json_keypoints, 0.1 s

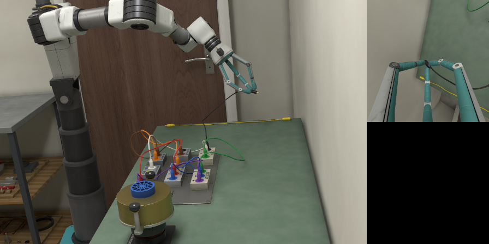R 721 -167 174, 55 -30 -78, -67 40 -63, 11, tips 0 -15 200, 9 4 198, -10 4 199. Base. Camera 517 -1955 664, -3 95 -31, 99 0 -11
{"arm": {"points": [654.6, -131.1, 267.4, 731.1, -173.3, 183.7, 710.1, -160.8, 164.0], "thumb": [0.0, -15.4, 199.7], "index": [9.0, 4.1, 197.9], "middle": [-10.1, 4.3, 198.7]}, "base": [0.0, 0.0, 0.000]}

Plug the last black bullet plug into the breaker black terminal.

{"arm": {"points": [643.8, -148.0, 277.3, 689.7, -198.8, 178.2, 678.5, -185.5, 168.3], "index": [-0.8, 3.2, 194.9], "middle": [-0.2, 3.5, 195.7]}, "base": [0.1, -0.1, 0.000]}
